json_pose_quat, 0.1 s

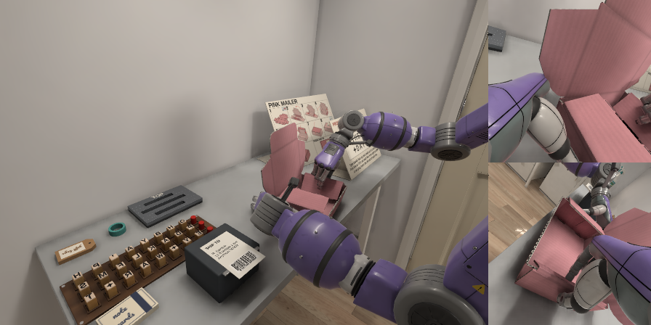R 496 -119 50, 17 1 -98, -1 100 1, 11, tips 16 28 124, 16 63 125, 7 44 67, -10 42 60. L 513 72 40, -13 -82 -55, -99 10 8, 96, tips 11 30 114, 25 -135 107, 4 -152 103, -18 -144 98. Base. Camera 177 614 449, 62 -68 -39, -73 -68 1
{"right": {"position": [0.496, -0.119, 0.050], "rotation": [0.088, -0.003, 0.996, 0.005], "gripper": 0.011, "thumb": [0.016, 0.028, 0.124], "index": [0.016, 0.063, 0.125], "middle": [0.007, 0.044, 0.067], "ring": [-0.010, 0.042, 0.060]}, "left": {"position": [0.513, 0.072, 0.040], "rotation": [0.373, 0.606, -0.640, 0.290], "gripper": 0.096, "thumb": [0.011, 0.030, 0.114], "index": [0.025, -0.135, 0.107], "middle": [0.004, -0.152, 0.103], "ring": [-0.018, -0.144, 0.098]}, "base": [0.000, 0.000, 0.000]}

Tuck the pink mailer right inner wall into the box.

{"right": {"rotation": [0.088, -0.025, 0.996, 0.007], "gripper": 0.000, "thumb": [0.021, 0.068, 0.105], "index": [0.023, 0.029, 0.107], "middle": [0.007, 0.044, 0.064], "ring": [-0.010, 0.043, 0.057]}, "left": {"position": [0.512, 0.077, 0.039], "rotation": [0.373, 0.608, -0.640, 0.286], "thumb": [0.012, 0.031, 0.114], "index": [0.025, -0.141, 0.101], "middle": [0.004, -0.153, 0.102], "ring": [-0.017, -0.145, 0.098]}}
